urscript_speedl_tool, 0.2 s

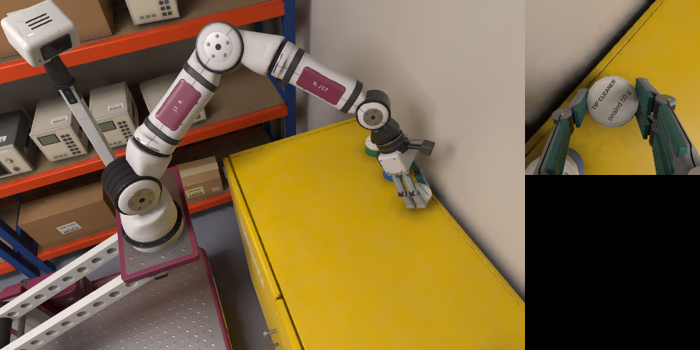R 323 713 525, 50 80 -34, -54 -1 -84, 53. Camera 1675, -6 76 65, 100 8 0

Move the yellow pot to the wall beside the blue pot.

speedl(in_tool([-0.008, 0.001, 0.008, 0.00, 0.00, 0.00]), a=5)
rq_move(167)
